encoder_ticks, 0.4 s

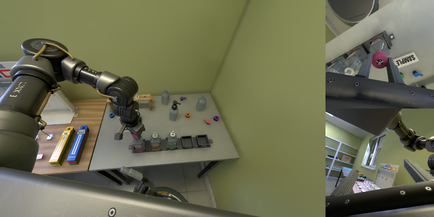R joints -20 3 -49 111 -37 18 -41, 155 172 264, 14 85 50, 78 -41 47, 110. L joints 93 27 -114 127 -70 -10 159, 393 192 156, -1 0 -100, 47 88 0, 34. Torso joints 810. Base. Head 9 51. Camera 126 12 720, 63 10 -77, 15 -99 0
1822,2080,1489,3310,1631,2255,1579,110,3110,2357,756,3492,1246,1931,3859,34,810,0,0,2048,2149,2623

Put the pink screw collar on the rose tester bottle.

1823,2080,1489,3310,1631,2255,1579,110,3089,2354,749,3477,1252,1911,3846,30,810,0,0,2048,2149,2623
